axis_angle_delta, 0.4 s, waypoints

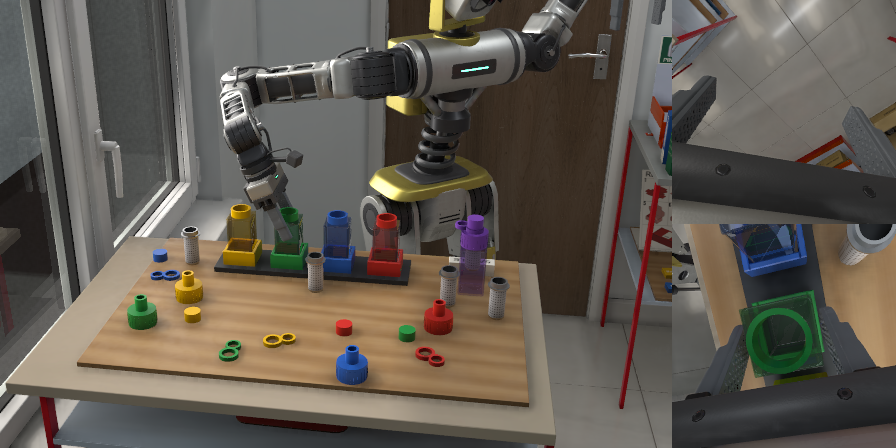R 172 -484 101, 25 33 -91, 80 -60 0, 60. L 277 293 455, 0 0 -100, 0 100 0, 110. Base. Camera 1627 -1169 847, -80 43 -42, 48 88 0

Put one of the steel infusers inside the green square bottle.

right position: 1.4 0.0 6.7; rotation: -0.78 0.63 -0.03 3.0
left position: 0.0 0.0 0.0
base: 0.0 0.0 0.0
